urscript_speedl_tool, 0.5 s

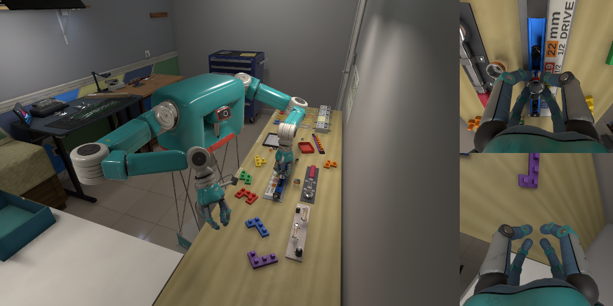R -41 577 537, 29 88 -37, -41 -24 -88, 22, tips 0 -18 123, 17 0 123, 0 17 123, -18 0 123. L 239 685 948, 1 100 0, -91 1 -42, 23, tips 0 17 123, 18 0 123, 0 -19 123, -18 0 123. Base. Camera 745, -1 52 85, 100 2 0

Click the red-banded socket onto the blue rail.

speedl(in_tool([0.000, 0.000, 0.000, 0.00, 0.00, 0.00]), a=5) # right
rq_move(210) # right
set_thumb([0.000, 0.000, 0.000]) # right
set_index([0.000, 0.000, 0.000]) # right
set_middle([0.000, 0.000, 0.000]) # right
set_ring([0.000, 0.000, 0.000]) # right
speedl(in_tool([0.000, -0.003, -0.039, 0.00, 0.00, 0.00]), a=5) # left
rq_move(201) # left
set_thumb([0.000, 0.005, 0.000]) # left
set_index([0.005, 0.000, 0.000]) # left
set_middle([0.000, -0.002, 0.001]) # left
set_ring([-0.003, 0.000, 0.000]) # left
set_base([0.000, 0.000, 0.000])
